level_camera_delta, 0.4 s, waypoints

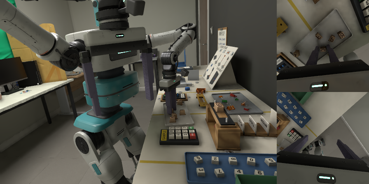R -49 137 390, 0 100 0, -88 -1 -47, 128. L 128 351 800, 0 100 1, -60 0 -80, 36. Base. Camera 378, -3 29 96, 99 12 0

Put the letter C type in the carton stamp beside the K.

R500500500 L500502500499500499478 B499500500
